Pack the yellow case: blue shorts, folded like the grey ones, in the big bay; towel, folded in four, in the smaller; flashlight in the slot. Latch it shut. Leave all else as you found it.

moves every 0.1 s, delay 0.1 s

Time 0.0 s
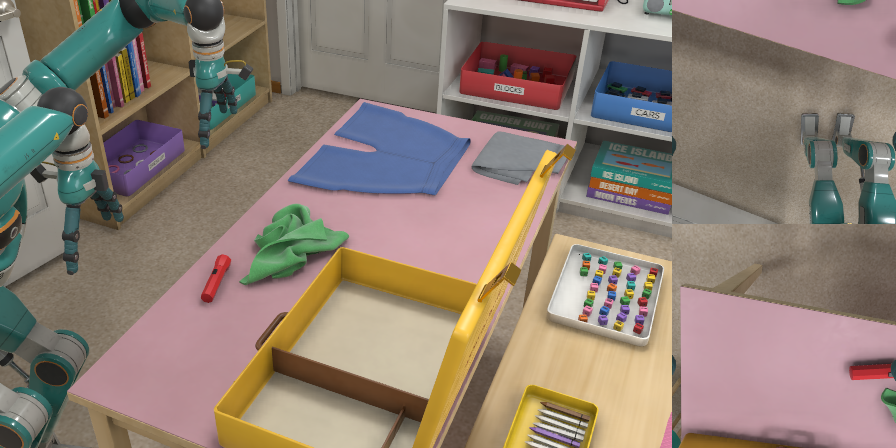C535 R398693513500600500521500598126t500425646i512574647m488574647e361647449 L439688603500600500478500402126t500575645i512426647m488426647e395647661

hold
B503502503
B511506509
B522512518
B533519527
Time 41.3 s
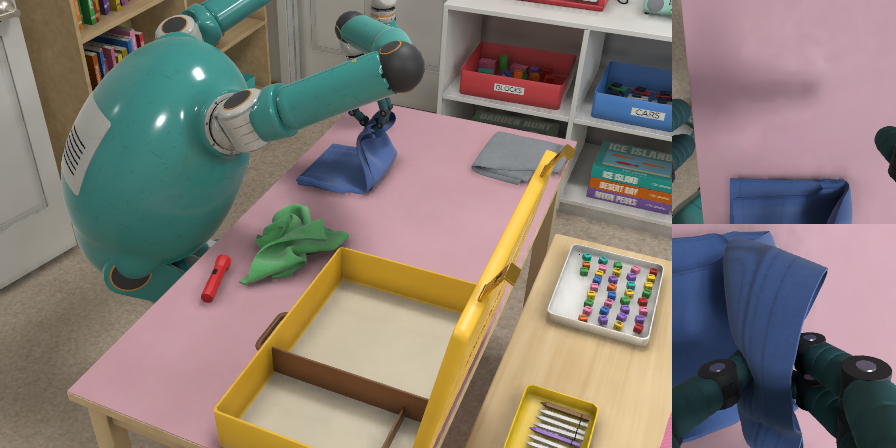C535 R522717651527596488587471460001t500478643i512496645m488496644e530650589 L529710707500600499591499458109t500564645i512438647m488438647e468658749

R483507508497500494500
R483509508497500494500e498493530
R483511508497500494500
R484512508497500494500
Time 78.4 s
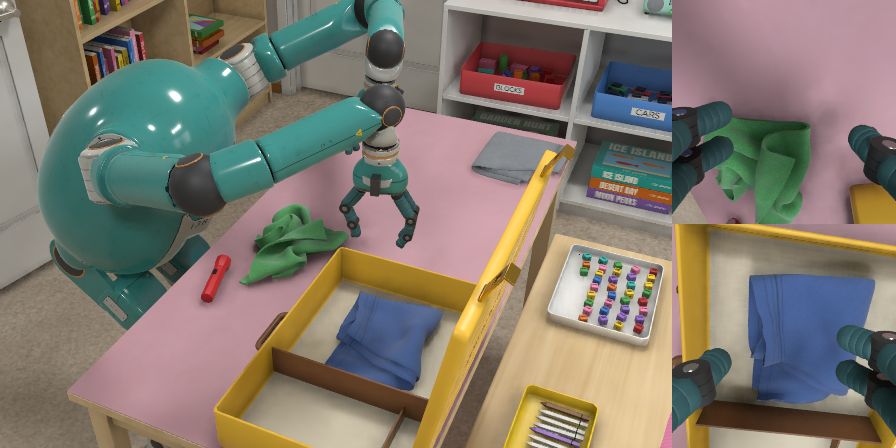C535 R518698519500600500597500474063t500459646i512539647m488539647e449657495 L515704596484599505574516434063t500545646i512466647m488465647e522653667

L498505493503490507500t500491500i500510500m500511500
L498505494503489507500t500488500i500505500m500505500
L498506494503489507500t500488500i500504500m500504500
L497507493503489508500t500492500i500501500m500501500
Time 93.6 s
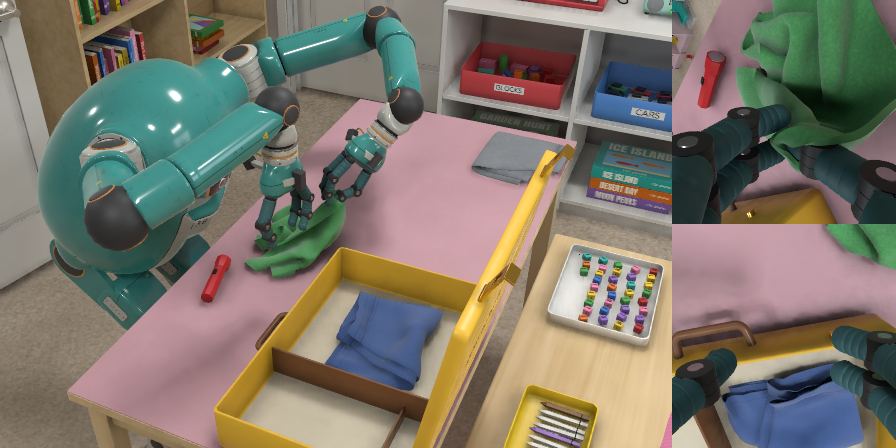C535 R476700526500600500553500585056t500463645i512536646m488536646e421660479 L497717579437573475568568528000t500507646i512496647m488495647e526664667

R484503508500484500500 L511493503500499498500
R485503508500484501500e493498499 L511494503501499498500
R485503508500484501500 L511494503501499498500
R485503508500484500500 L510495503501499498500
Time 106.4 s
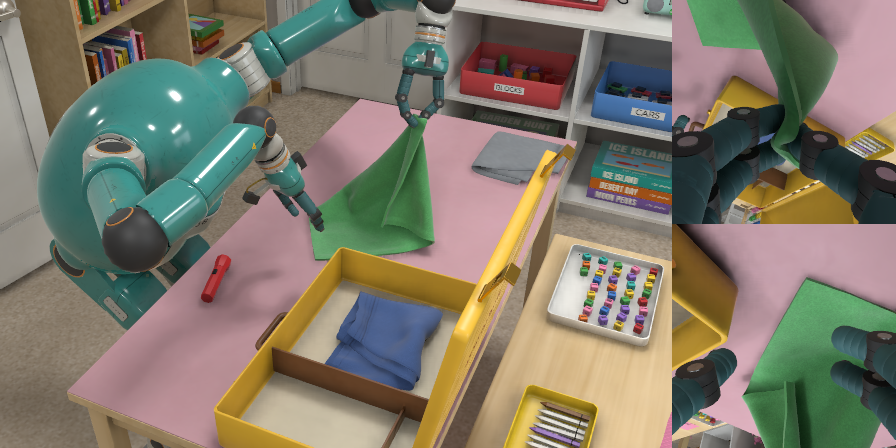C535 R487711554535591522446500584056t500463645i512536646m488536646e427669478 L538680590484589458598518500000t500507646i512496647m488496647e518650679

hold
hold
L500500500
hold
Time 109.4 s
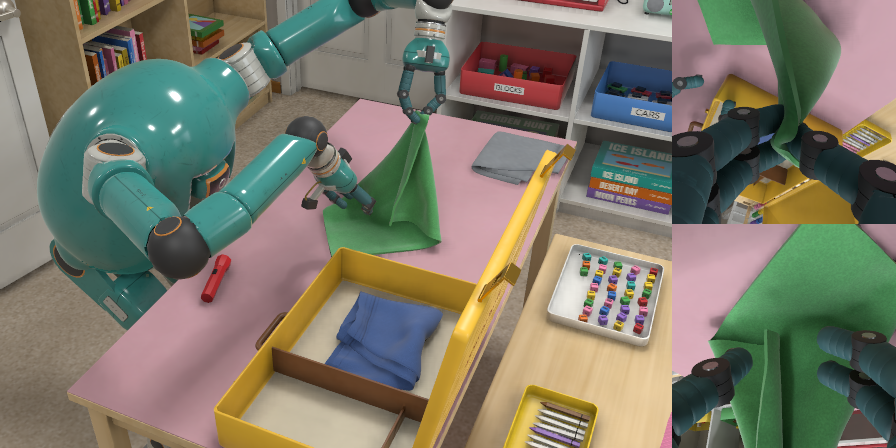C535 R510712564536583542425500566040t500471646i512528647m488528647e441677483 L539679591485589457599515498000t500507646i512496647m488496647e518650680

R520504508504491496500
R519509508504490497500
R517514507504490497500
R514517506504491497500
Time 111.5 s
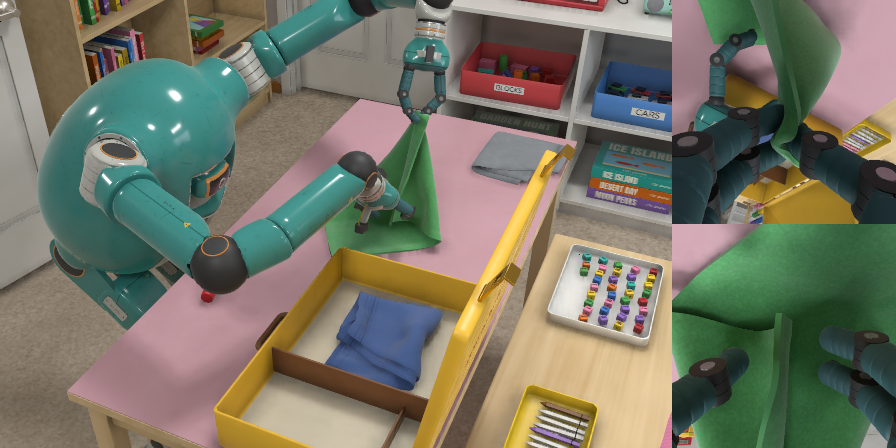C535 R527725576530575558411501545041t500470646i512529647m488528647e454693493 L539679591485589457599515498000t500507646i512496647m488496647e518650680

R502504503
hold
hold
hold
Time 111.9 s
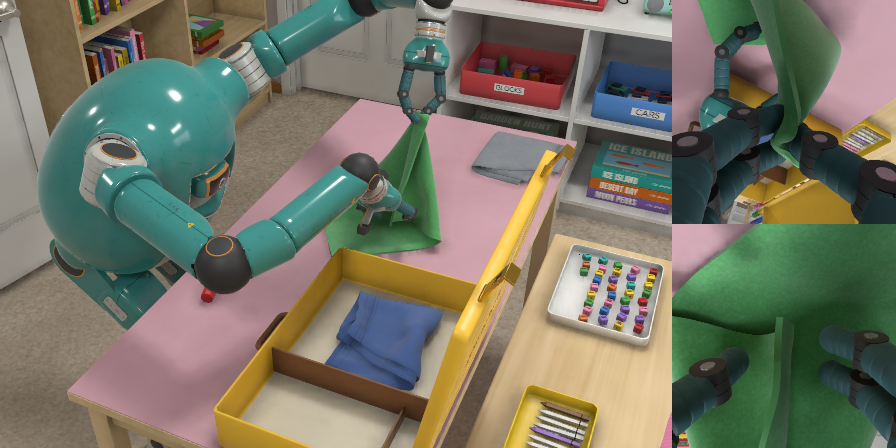C535 R528727577530575558411501545041t500470646i512529647m488528647e455693493 L539679591485589457599515498000t500507646i512496647m488496647e518650680

R501500502t500506500i500495500m500495500
R502502504
R503503506t500506500i500495500m500495500
R503502505t500506500i500495500m500495500e504497503
R502501503t500506500i500495500m500495500
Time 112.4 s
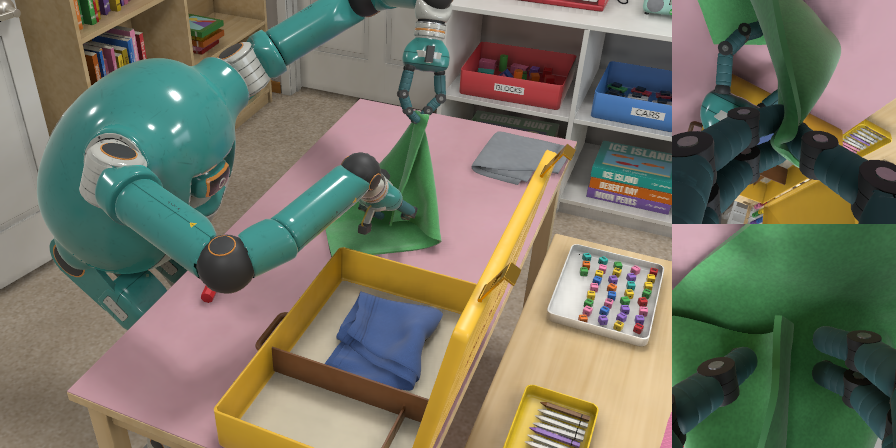C535 R528727579530575558411500545031t500476646i512524647m488524647e456694494 L539679591485589457599515498000t500507646i512496647m488496647e518650680

Rt500506500i500495500m500495500
Rt500506500i500495500m500495500
Rt500506500i500495500m500495500
Rt500506500i500495500m500495500
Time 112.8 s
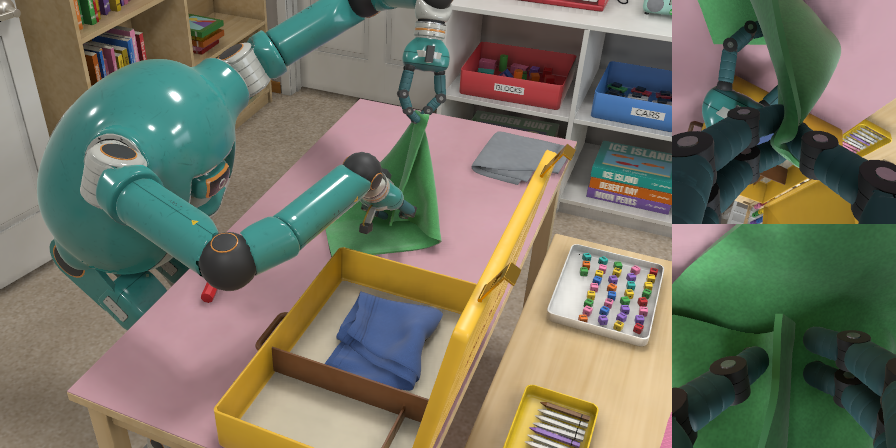C535 R529728579530575558411501545017t500484646i512518647m488518647e456693495 L539679591485589457599515498000t500507646i512496647m488496647e518650680

Rt500506500i500495500m500495500
Rt500506500i500495500m500495500
Rt500506500i500494500m500495500
Rt500506500i500494500m500494500
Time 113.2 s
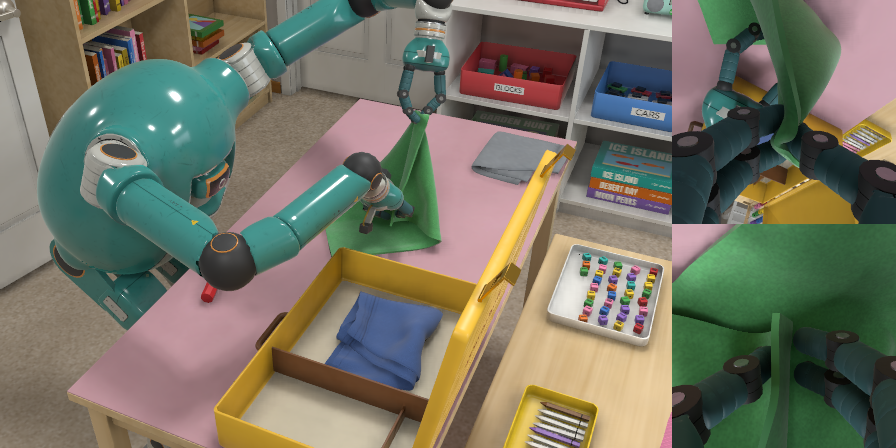C535 R529728579530575558411501545005t500490646i512513647m488513647e456693495 L539679591485589457599515498000t500507646i512496647m488496647e518650680

Rt500506500i500494500m500494500
Rt500506499i500493499m500493499
Rt500503499i500492499m500492499
Ri500491498m500491498
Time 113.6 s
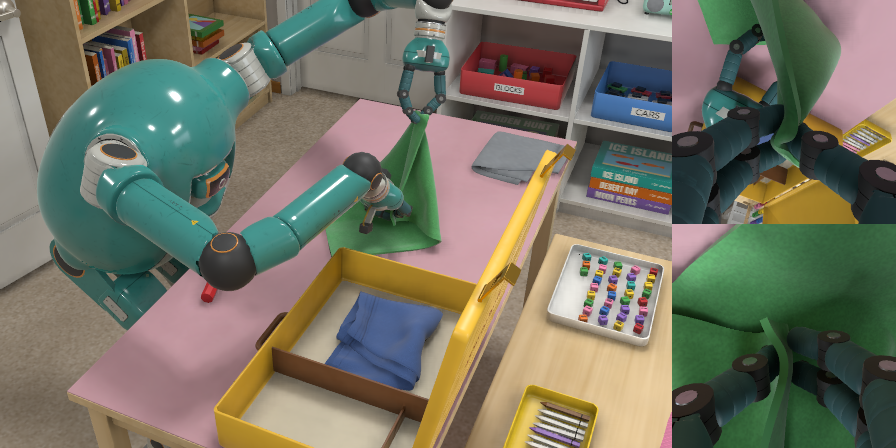C535 R529728579530575558411501545000t500493647i512510648m488510648e456693495 L539679591485589457599515498000t500507646i512496647m488496647e518650680

Rt500512495i500491496m500491496
Rt500527486i500481490m500482490
Rt500537475i500473483m500473483
Rt500538472i500470482m500470482
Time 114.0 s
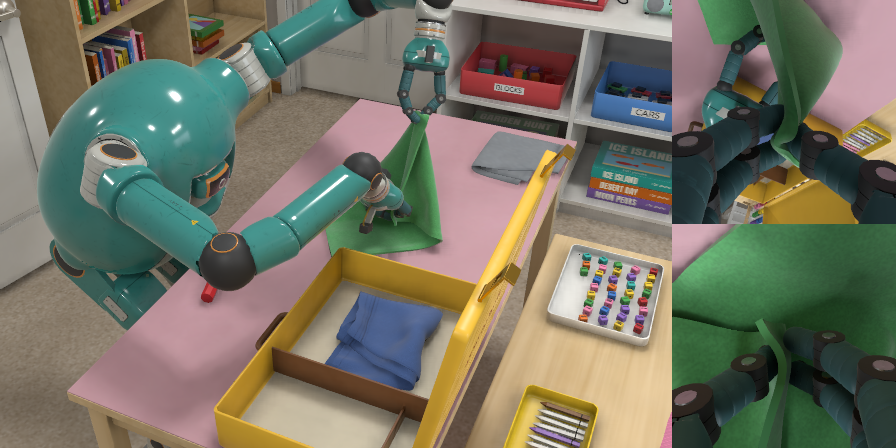C535 R529728579530575558411501545000t500493647i512508648m488508648e456693495 L539679591485589457599515498000t500507646i512496647m488496647e518650680

hold
hold
hold
hold
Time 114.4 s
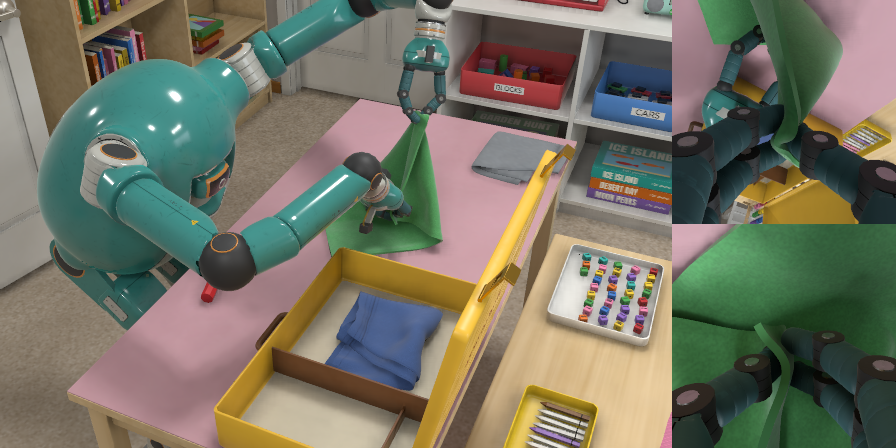C535 R529728579530575558411501545000t500495646i512506647m488507647e456693495 L539679591485589457599515498000t500507646i512496647m488496647e518650680

hold
hold
hold
hold
Rt500536474
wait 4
R498496498499500499500 L500497501500501498500
R497491495497500499500 L500493503500502497500
R496487493496501499500 L500491503500502496500
R496486493496501499500 L501491503499502496500
R496486493496501498500 L500491504499502496500
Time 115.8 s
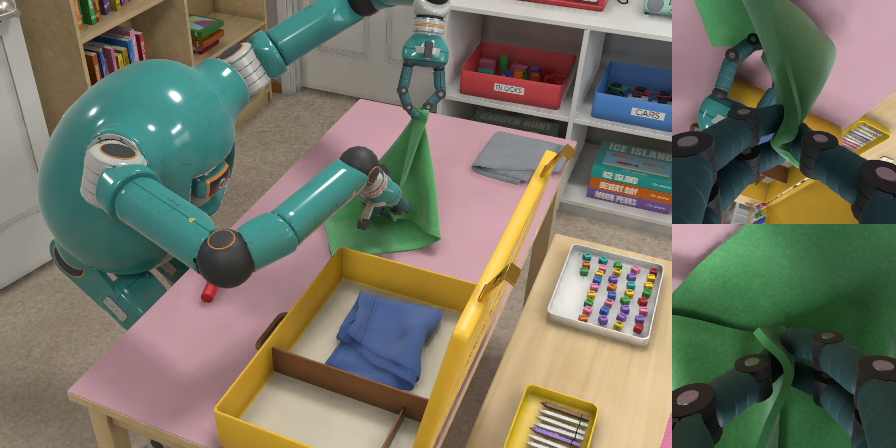C535 R528724577531577556411503545000t500495646i512506647m488507647e455690494 L539677592488590457599512496000t500507646i512496647m488496647e517650681

R495486492496501498500 L500491504499502495500
R495485492496501498500 L500491504499502495500
R494484492495500498500 L500492504499502495500
R494483492495500499500 L500492505500502495500
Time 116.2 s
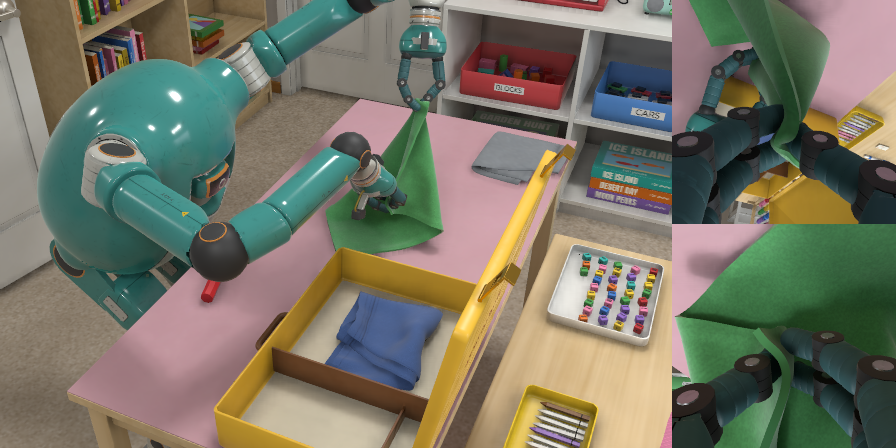C535 R525717574535579550412509546000t500495646i512506647m488507647e453684492 L540672594493590456600504493000t500507646i512496647m488496647e516648683

R494482491495501499500 L499492505500503495500
R493482492496501498500 L499492506499503495500
R493481492496501498500 L499493506499502495500
R493481491495501498500e493481497 L499493506500502495500
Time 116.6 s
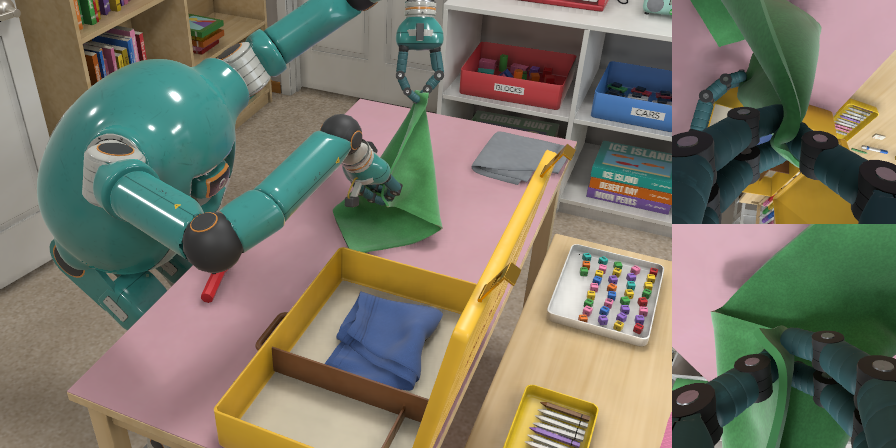C535 R523711570537581545413514546000t500495646i512506647m488507647e451680491 L539669595498590456599497489000t500507646i512496647m488496646e515648684

R493480491495501498500e494481498 L498493506500503495500
R493480492495501498500 L497494506499503495500
R492481492495501499500 L498495506499503495500
R492478492495501498500 L497494506499503495500
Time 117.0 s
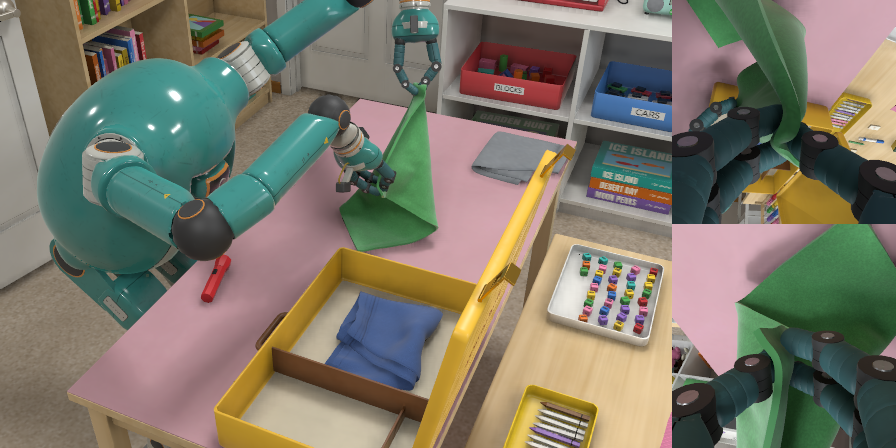C535 R520702566540583538414520546000t500495646i512506647m488507647e449673489 L539667598503589455598490486000t500507646i512496647m488496646e514647687

R492479493495501498500 L496495506499502495500
R492478494495501498500 L496496506499502495500
R493478494495501498500 L496496506500503495500e499504506
R493478494495501499500 L496496505500503495500
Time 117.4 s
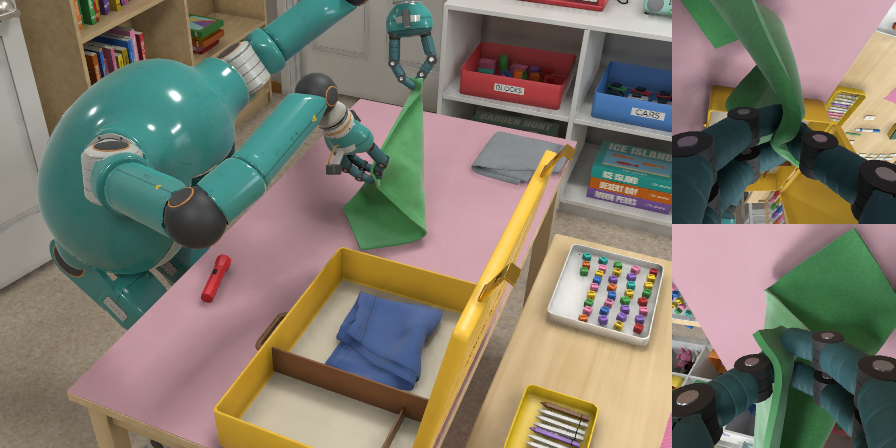C535 R517693563543584531415526546000t500495646i512506647m488507647e447667489 L537665600508588453597482483000t500507646i512496647m488496646e512647691

R492478494495501499500 L495496505499502495500
R492477495495501498500 L494495504499502495500
R491477496495501498500e495483503 L494496504500503495500
R492477496495501498500e495482504 L494496504500503495500
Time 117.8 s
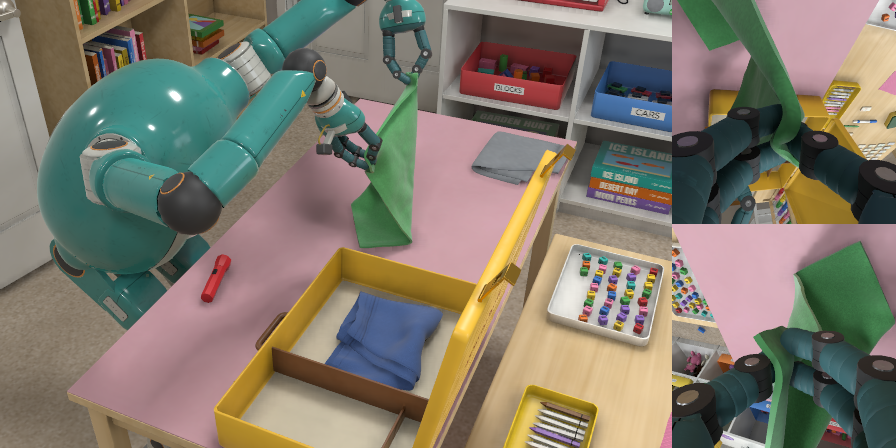C535 R514683561546585525417532545000t500495646i512506647m488507647e445661490 L535663602513587452595475479000t500507646i512496647m488497646e511648693

R492478497495501498500 L493496504499502495500
R492478497495501498500 L492496504499502495500e499505506
R492478498495501498500 L492496503499503495500e500505504
R491478498495501498500 L493496503500503495500
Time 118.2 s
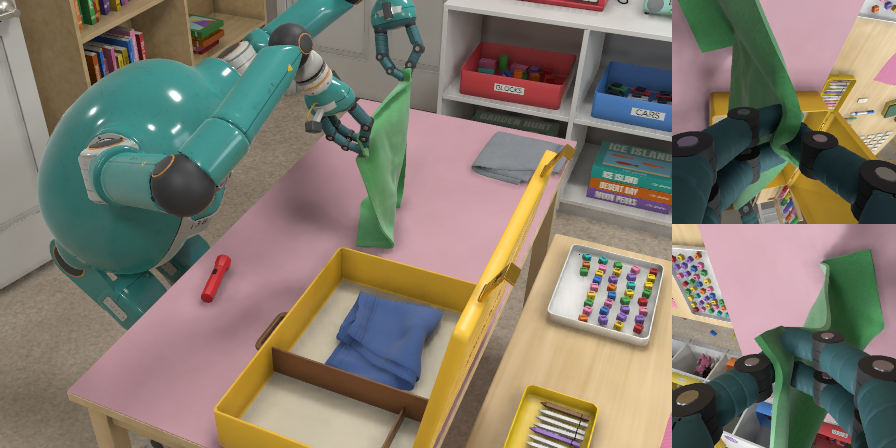C535 R510673559549585517418538543000t500495646i512506647m488507647e443653493 L532661604518585450591467476000t500507646i512496647m488497646e510650696

R491478499495501498500 L492495503500503494500
R491478499495501498500 L491493503499502494500
R491479500495501498500 L490493503499502495500
R491481500495501498500 L491493502500502495500
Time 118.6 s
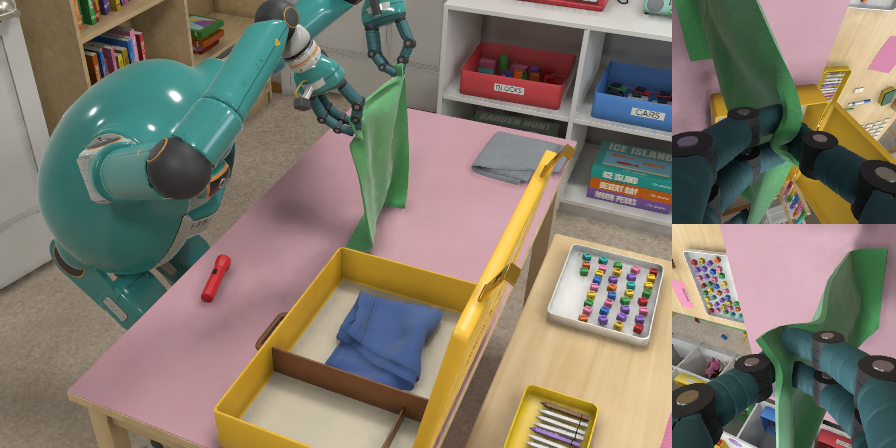C535 R507665559552585511420543542000t500495646i512506647m488507647e442648495 L529659604522583449587460473000t500507646i512496647m488497646e509649698

R490482500495501498500 L491493502500503495500
R490482500495501498500 L490492502500503495500e500501501
R490483501495501498500 L490491503499502495500e501502501
R490485501495501498500 L490490503499502495500
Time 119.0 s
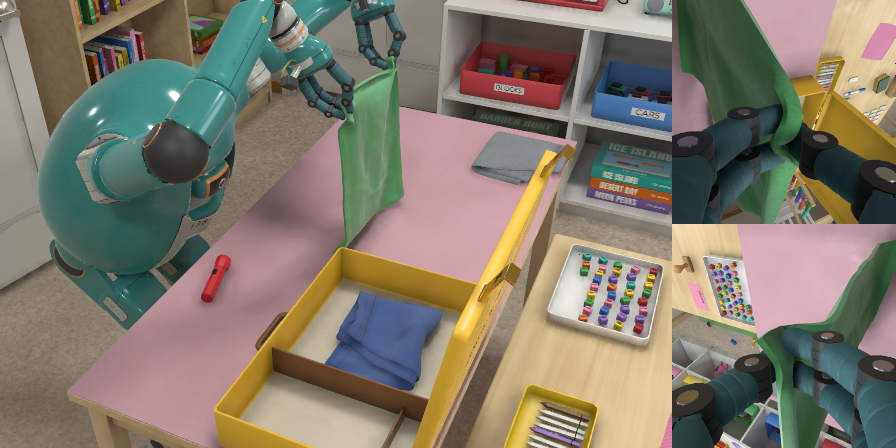C535 R503657559554584504422549539000t500495646i512506647m488507647e441643497 L524656605526581447583453470000t500507646i512496647m488497646e508649699

R489486501495501498500 L490489503500502495500
R489487501495501498500 L490488503500502495500
R489488501495501498500 L490487502500502495500e502499496
R489489501496501499500e493488506 L490487502500502496500
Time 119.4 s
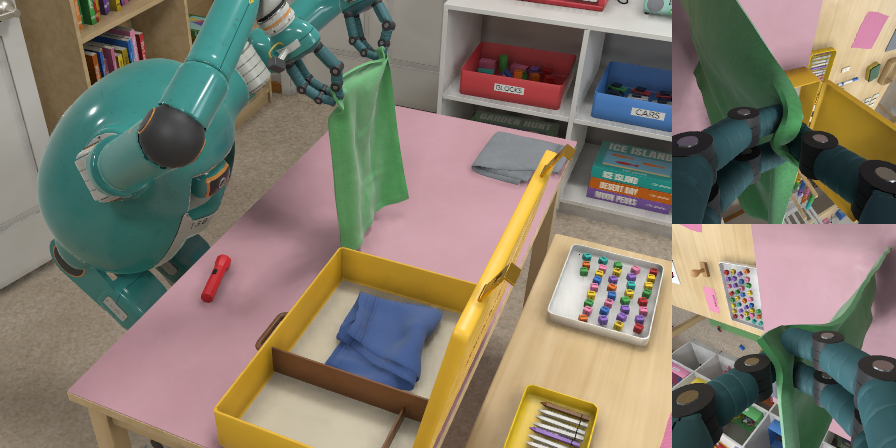C535 R499651559557582497424554536000t500495647i512506647m488507647e440638500 L520651605530578445578447468000t500507646i512496647m488497646e508648699

R490491501496501499500 L492489502500502496500
R494494501 L495492502
hold
hold
